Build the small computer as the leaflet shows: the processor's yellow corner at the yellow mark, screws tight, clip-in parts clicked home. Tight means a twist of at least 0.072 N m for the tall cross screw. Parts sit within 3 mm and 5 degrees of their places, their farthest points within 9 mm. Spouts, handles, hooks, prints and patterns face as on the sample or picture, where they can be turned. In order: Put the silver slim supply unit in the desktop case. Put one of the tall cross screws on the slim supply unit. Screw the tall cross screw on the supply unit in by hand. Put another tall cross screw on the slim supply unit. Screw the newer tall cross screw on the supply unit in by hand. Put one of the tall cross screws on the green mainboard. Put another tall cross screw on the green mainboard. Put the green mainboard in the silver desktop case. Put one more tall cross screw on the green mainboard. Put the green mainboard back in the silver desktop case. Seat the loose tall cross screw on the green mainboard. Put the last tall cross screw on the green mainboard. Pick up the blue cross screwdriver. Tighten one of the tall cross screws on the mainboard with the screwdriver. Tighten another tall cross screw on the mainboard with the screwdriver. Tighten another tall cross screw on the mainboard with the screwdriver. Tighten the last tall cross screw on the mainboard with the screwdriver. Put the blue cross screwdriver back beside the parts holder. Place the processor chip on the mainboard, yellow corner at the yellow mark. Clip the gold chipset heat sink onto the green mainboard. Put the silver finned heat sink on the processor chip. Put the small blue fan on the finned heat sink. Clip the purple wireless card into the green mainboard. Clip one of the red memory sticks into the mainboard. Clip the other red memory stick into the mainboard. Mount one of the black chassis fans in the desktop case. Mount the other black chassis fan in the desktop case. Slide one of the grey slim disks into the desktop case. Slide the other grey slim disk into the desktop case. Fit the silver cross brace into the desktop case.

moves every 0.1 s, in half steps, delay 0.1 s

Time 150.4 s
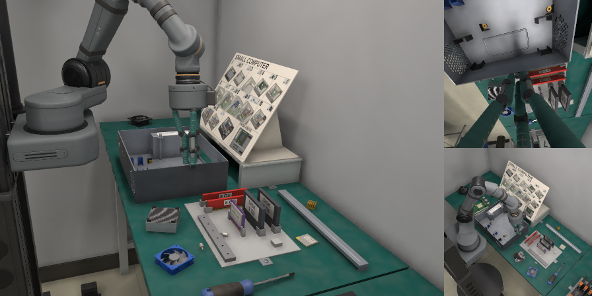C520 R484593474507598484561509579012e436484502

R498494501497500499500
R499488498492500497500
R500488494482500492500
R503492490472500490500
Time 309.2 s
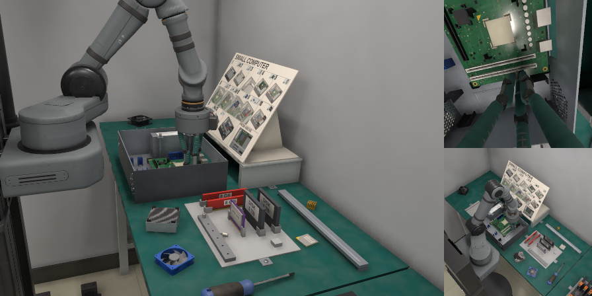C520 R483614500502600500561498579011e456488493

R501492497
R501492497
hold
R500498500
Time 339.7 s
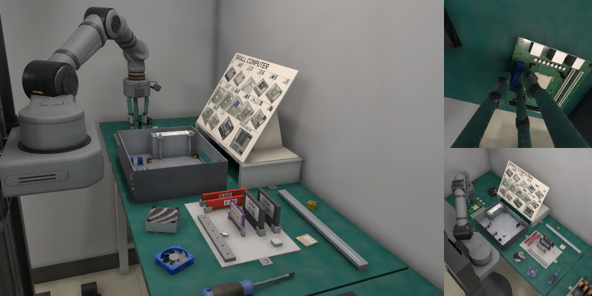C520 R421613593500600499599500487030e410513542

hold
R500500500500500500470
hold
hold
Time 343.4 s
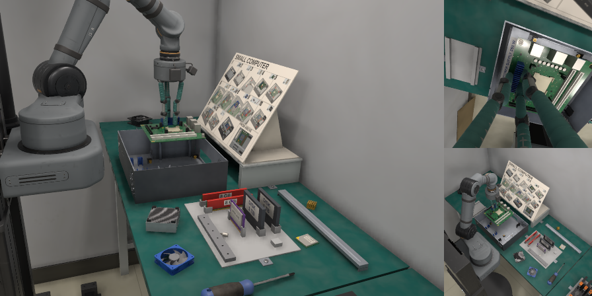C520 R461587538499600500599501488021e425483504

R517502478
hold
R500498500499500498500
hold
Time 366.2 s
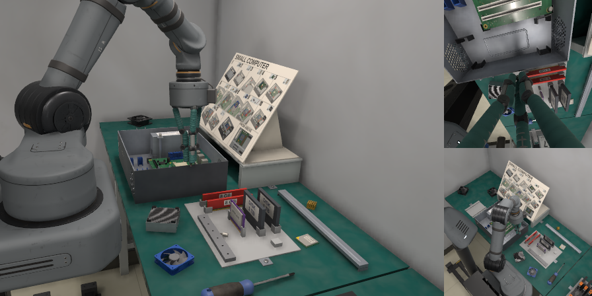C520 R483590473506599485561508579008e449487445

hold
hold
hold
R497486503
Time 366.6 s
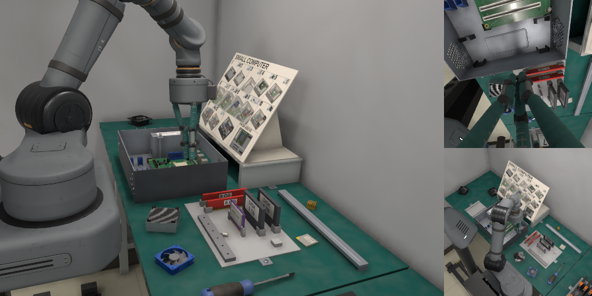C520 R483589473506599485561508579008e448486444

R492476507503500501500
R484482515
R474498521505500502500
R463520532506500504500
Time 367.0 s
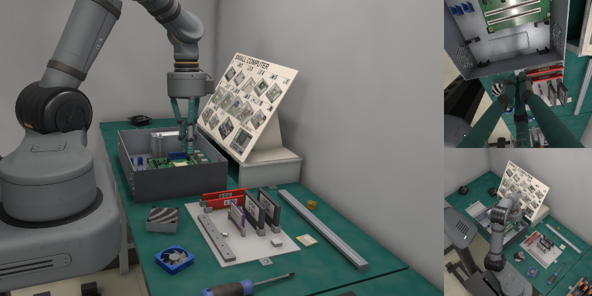C520 R481585475506599486561507579008e447485443

R457538537508500503500
R449558544510500504500
R442570549512502504500
R444570548512502504500
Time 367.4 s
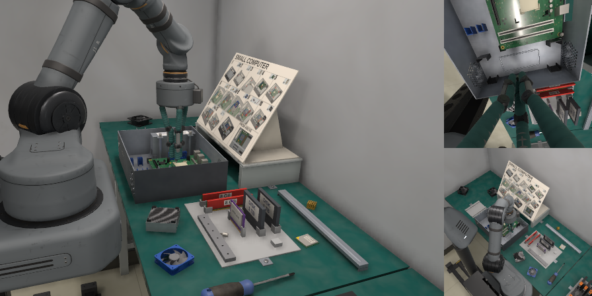C520 R471595484503600492561505579008e444487447

R452562541512500504500
R465546531510500503500
R476530520507500501500
R489514511
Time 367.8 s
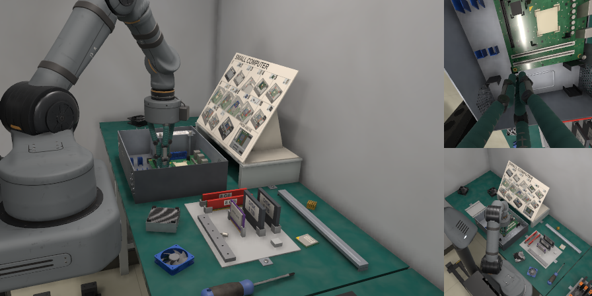C520 R462607491501600499561501579008e442493454

R497506503
R500500500501500502500
hold
hold
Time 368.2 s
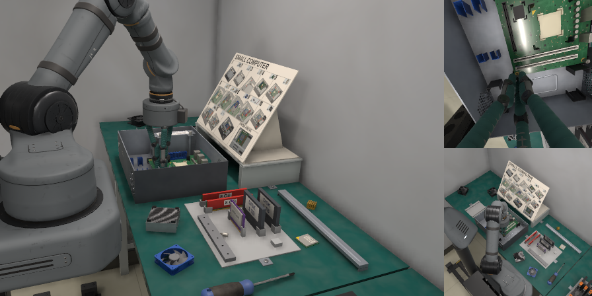C520 R461608492500600500561500579008e442494455

R499504498
R499510498
R497512497
R497510499
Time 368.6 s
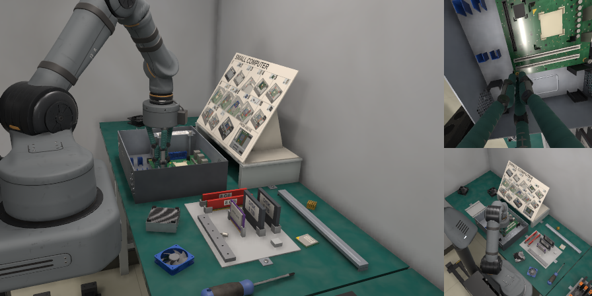C520 R460609492500600500561500579008e442494455

hold
hold
R502500499
hold
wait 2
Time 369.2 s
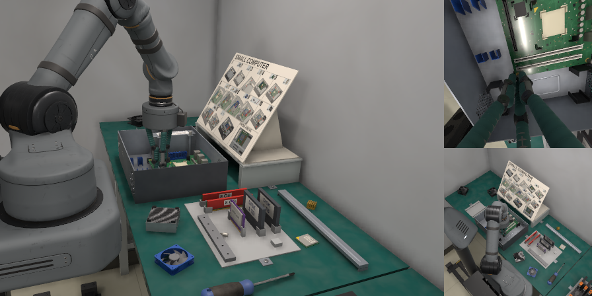C520 R460610492500600500561500579008e442495455

R500502500
R498504501
R498506501
R500506500
R500506500
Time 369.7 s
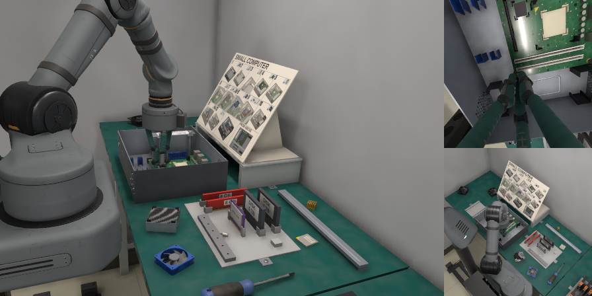C520 R460611492500600500561500579008e442495455

R500508500
hold
hold
hold
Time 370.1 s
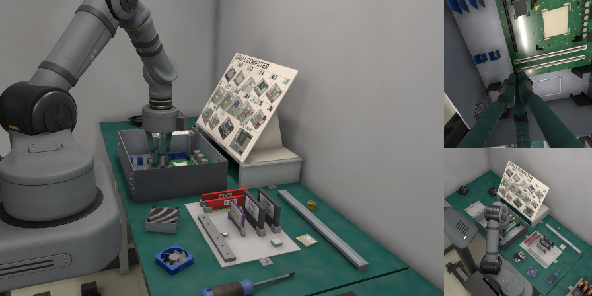C520 R460612492500600500561500579008e442496456

hold
R500496500
hold
hold
R500498500500500500508
R500500500
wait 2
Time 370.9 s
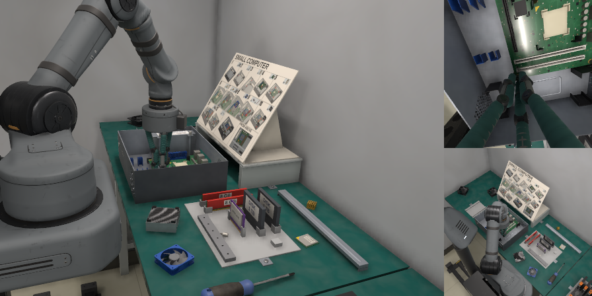C520 R460612492500600500561500579013e442496456

R500500500
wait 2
R500484500
R500468500
R500452496502498499500
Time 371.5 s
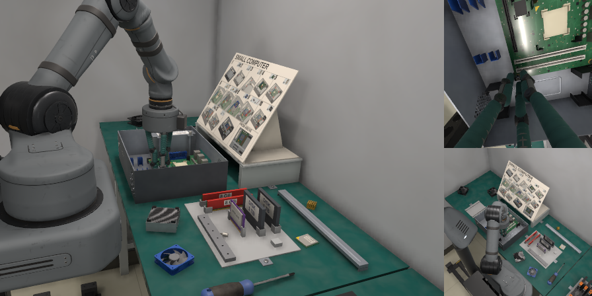C520 R460611492500600500561500579017e442495456

R503444492501494497500
R510438481499490498500
R516440470499486498500
R527446455499486498500
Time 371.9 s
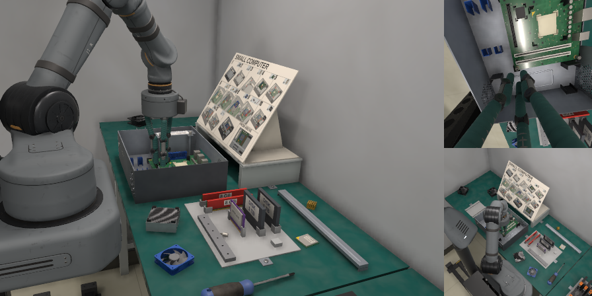C520 R461599490501600501558499582017e440489449

R536454440499484496500
R542464427499482496500
R546472417499482496500
R552478410497480497500
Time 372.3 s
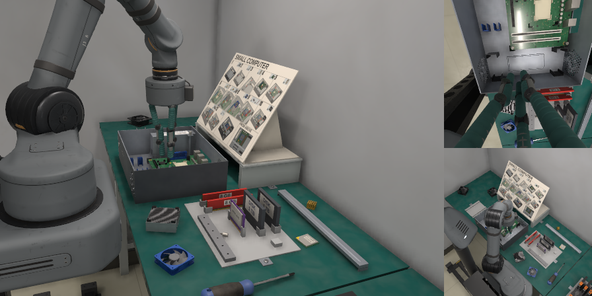C520 R468589478504600501548497588017e439482438

R552480410497480497500
R542486427497484497500
R530490451497490497500
R514496477
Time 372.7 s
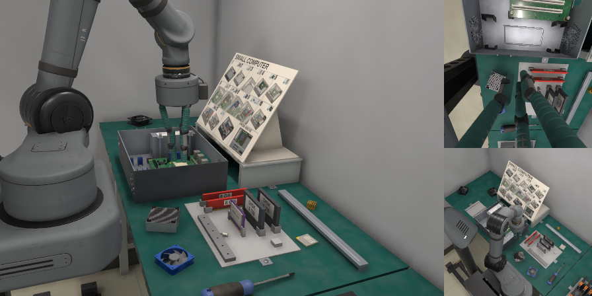C520 R478585460505600502535497594017e439477427

hold
R502500499500500500500
R500500500
hold
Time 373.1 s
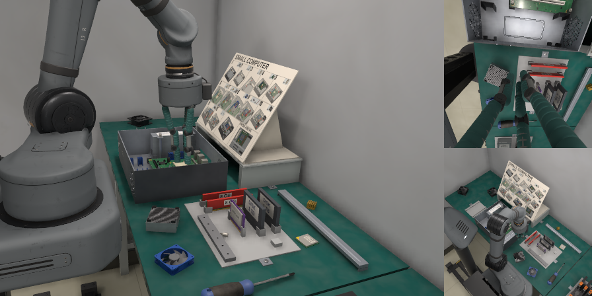C520 R480584457506600501533497594017e440477425

hold
B500506500
B500516500
B500528500
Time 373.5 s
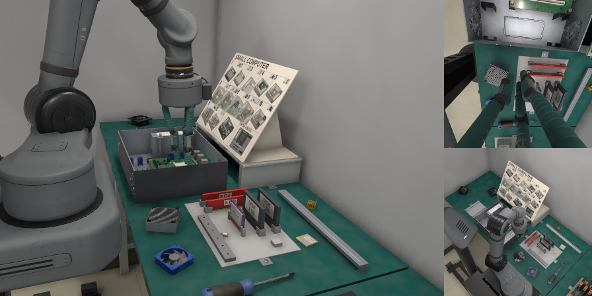C520 R480584457506600501533497594017e439477426

B500539500
B500549500
B500557500
B500562500
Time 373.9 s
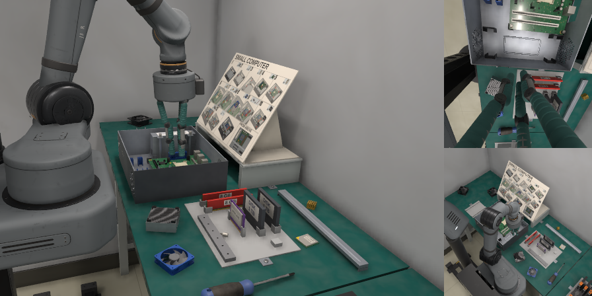C520 R474584472506600501533497594017e433477440

B500565500
B500567499
B500566499
B500563500
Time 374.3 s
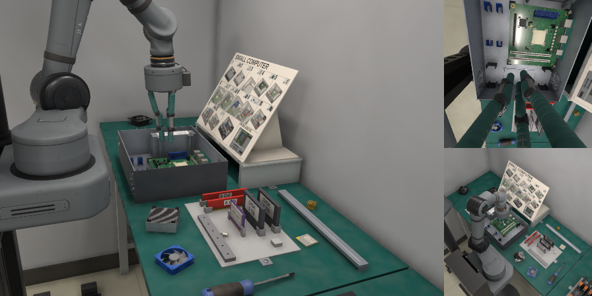C520 R464585497506600501533497594017e423477466

B500558500
B500551500
B500542500
B500532500
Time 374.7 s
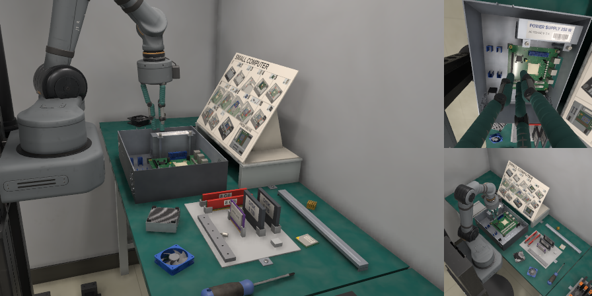C520 R454585521506600501534497594017e413477489

B500522500
B500510500
hold
hold
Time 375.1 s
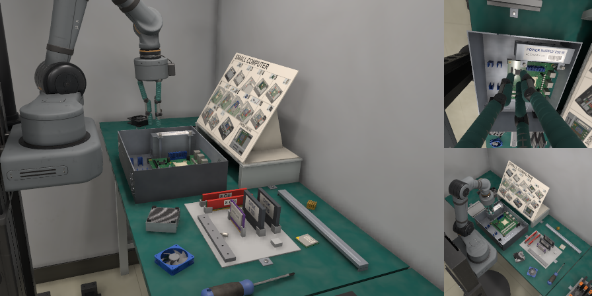C520 R450585531506600501533497594017e409477499

hold
hold
hold
hold
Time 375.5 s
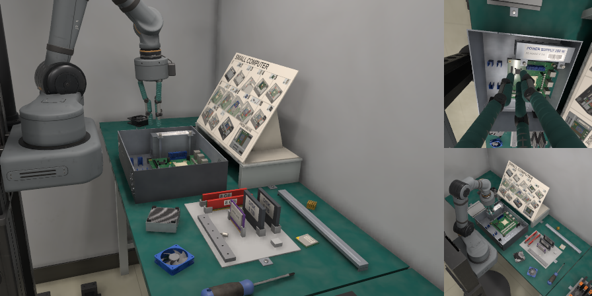C520 R450585530506600501534497594017e410477498

R510502481500496500500
R521502461499490498500
R537504438499484496500
R551506417498480494500
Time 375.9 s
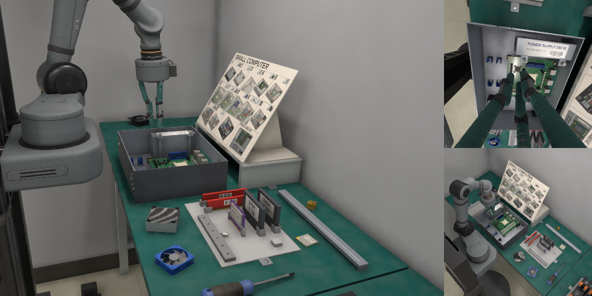C520 R452585526506600501530497595017e410477497

R558508399498476494500
R562508391498474494500
R563508388496474495500
R564508386495474493500e540506486
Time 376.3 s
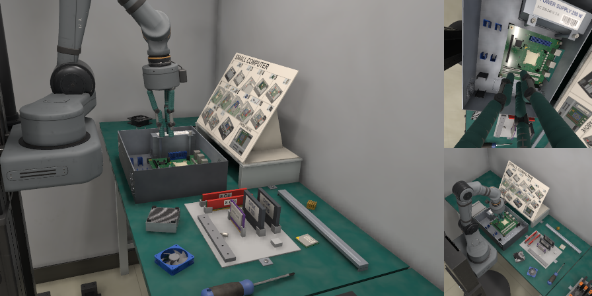C520 R464586507510599502514496599017e414476492

R564508386495472493500
R561508385493472494500
R566508385493472494500
R567510387493472494500
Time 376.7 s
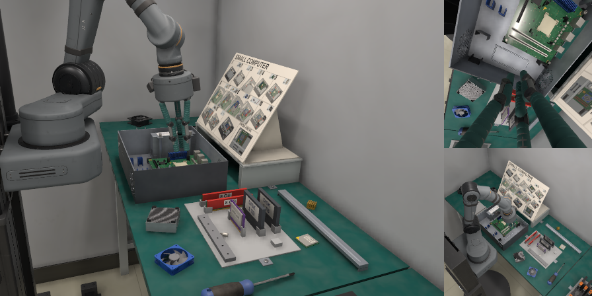C520 R478588483513599503493498600017e425476487

R562508387493472492500
R560508387493474492500
R561510389493474494500
R561514394495472493500
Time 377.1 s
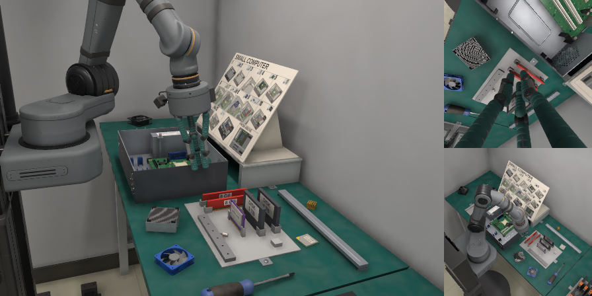C520 R491590459517599502474502596017e440479477

R556518402495474493500
R548524412493476492500
R544532426493478492500e540532449
R538538439493482494500e537540453
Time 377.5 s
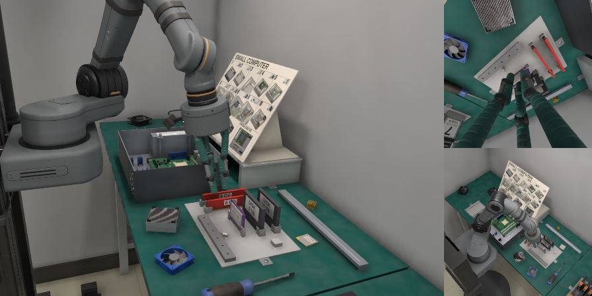C520 R504594438520598503456506590017e453484463

R528544452496484495500
R521550466496486495500
R511548480496488495500
R506540493497492497500
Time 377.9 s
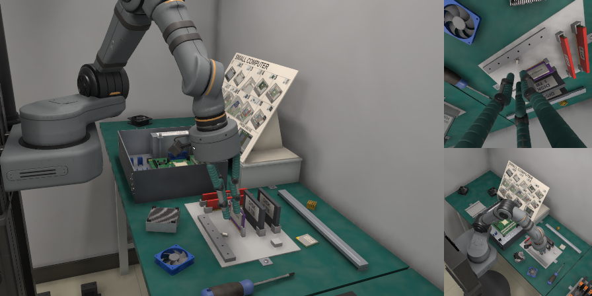C520 R510603427523597503445510583017e461492453

R502524499
hold
R501500502
hold
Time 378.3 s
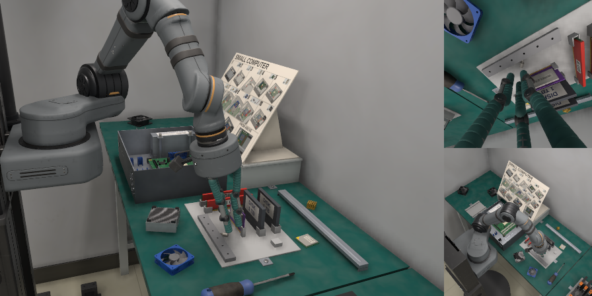C520 R511609426524597503443512581017e463495450

R500502504500500500503
R498512512500498500500
R497522519499496498500
R498528516
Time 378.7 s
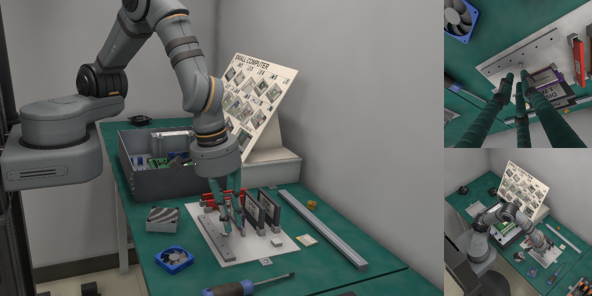C520 R511610427524597503442512581020e463496451

R499528507
R499524503
R500516500
R500506500498500501500
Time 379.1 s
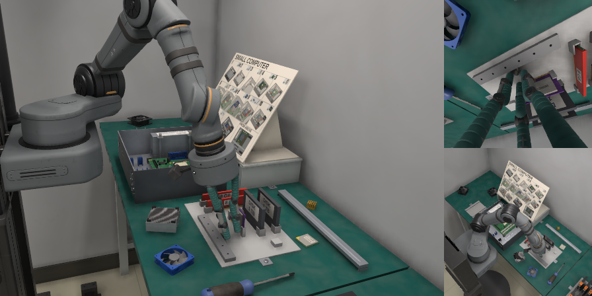C520 R511616429524597503441512580020e464499451

hold
hold
R499502498500500500490
hold
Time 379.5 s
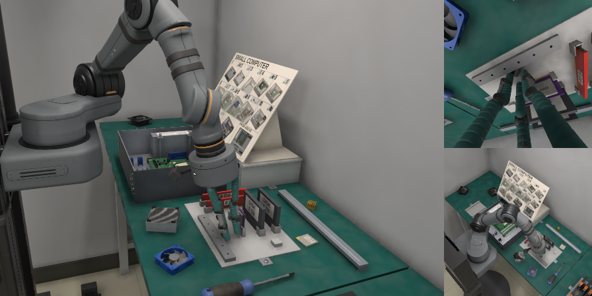C520 R511616429524597502441513580020e464499451

R499500498
R501500497500500500500
hold
hold
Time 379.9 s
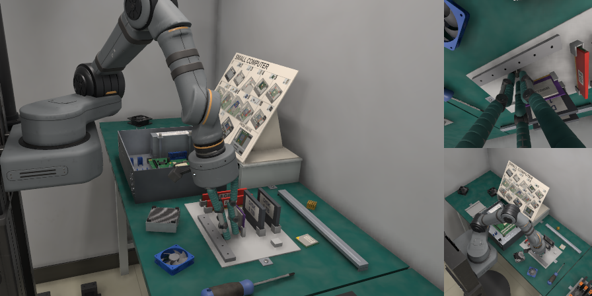C520 R510616429524597503441513580012e464499451

hold
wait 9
R502494499
R502488499
R500482500
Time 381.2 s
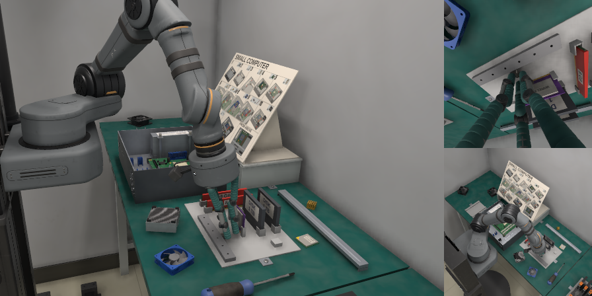C520 R511615429524597503441512580012e464499451

R498482501
R500488500
R500496500
hold
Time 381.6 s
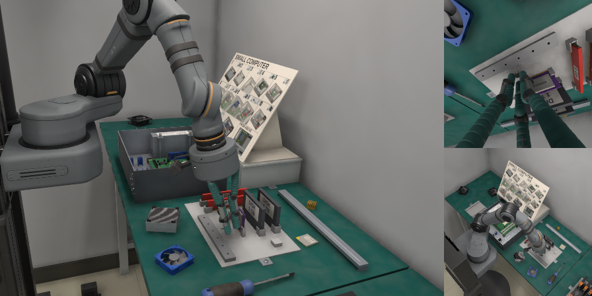C520 R511612429524597503441513580012e463497452

hold
R499480498497506499500
R500460500496512500500
R499454503495518498500
R495458509493522499500
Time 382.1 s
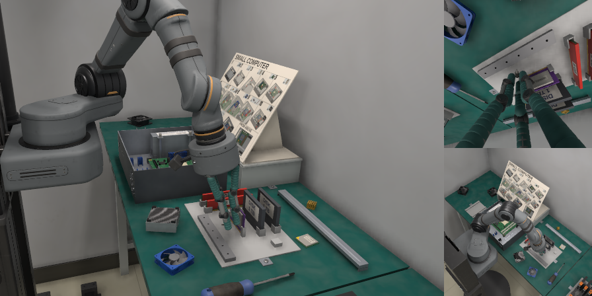C520 R511608429525597500445514582012e461494454

R484466524490530497500
R476474538487536494500
R476484542489534494500
R479490539491530493500
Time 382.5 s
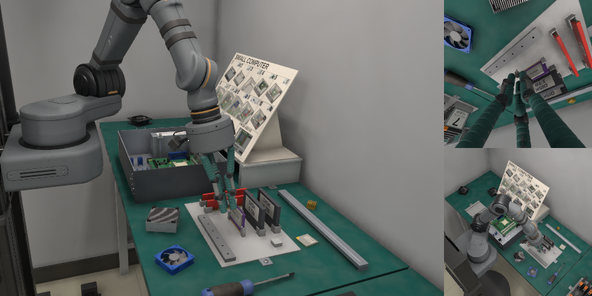C520 R507601433526596488464522591012e455487464

R481494533493528494500
R481492533493526494500
R479492534493526492500
R474492538489532489500
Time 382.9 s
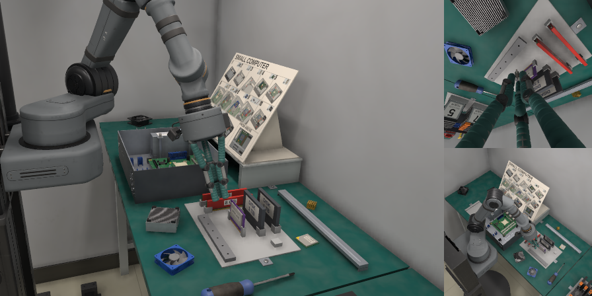C520 R503599441528593477483529594012e449485473

R470490544488538487500
R470486549487540484500
R466484559484546481500
R456482574481554473500
